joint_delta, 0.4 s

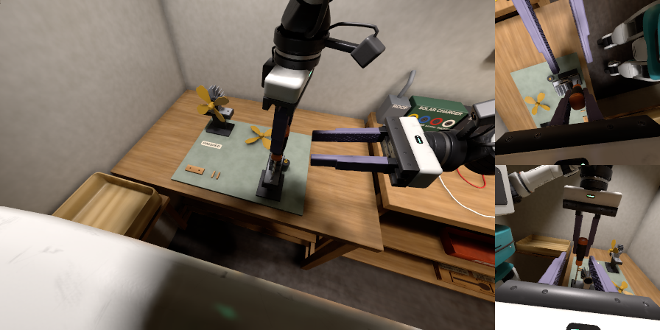R joints 50 60 -53 112 -41 50 -68, 409 -55 293, -1 97 -23, 100 1 0, 56. L joints 121 15 -107 94 -60 81 -28, 421 23 277, 0 0 -100, -99 17 0, 28. Torso joints 393. Base. Head 15 53. Camera 141 19 554, 58 16 -80, 26 -97 0

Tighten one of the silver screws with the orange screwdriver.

R501499500499500501500500 L468508531503469520304490 B500500500
